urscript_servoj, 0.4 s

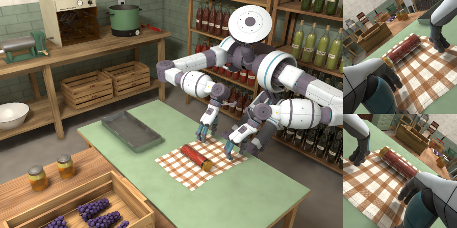R joints 119 13 -89 119 47 -93 89, 593 197 833, 0 -1 -100, 97 24 0, 69, tips 21 13 153, 30 103 155, 6 102 155. L joints -14 85 44 135 58 -61 47, 574 396 834, 1 0 -100, -100 4 -1, 56, tips 21 -20 153, 30 -96 155, 6 -96 154. Torso joints 291. Base. Camera 1519 1295 1797, -46 -73 -50, -85 53 0
servoj([2.0693, 0.2278, -1.5564, 2.0688, 0.8141, -1.6281, 1.5619]) # right
rq_move(108) # right
set_thumb([0.021, 0.013, 0.153]) # right
set_index([0.030, 0.103, 0.155]) # right
set_middle([0.006, 0.102, 0.155]) # right
servoj([-0.2382, 1.4917, 0.7725, 2.3590, 1.0065, -1.0577, 0.8230]) # left
rq_move(136) # left
set_thumb([0.021, -0.020, 0.153]) # left
set_index([0.030, -0.096, 0.155]) # left
set_middle([0.006, -0.096, 0.154]) # left
set_torso([0.291])
set_base([0.000, 0.000, 0.0000])

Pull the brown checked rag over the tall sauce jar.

servoj([2.0685, 0.2255, -1.5567, 2.0635, 0.8130, -1.6260, 1.5597]) # right
rq_move(122) # right
set_thumb([0.021, 0.017, 0.153]) # right
set_index([0.030, 0.099, 0.155]) # right
set_middle([0.006, 0.098, 0.155]) # right
servoj([-0.2407, 1.4935, 0.7678, 2.3567, 1.0013, -1.0520, 0.8256]) # left
set_thumb([0.021, -0.019, 0.153]) # left
set_base([0.000, 0.000, -0.0001])
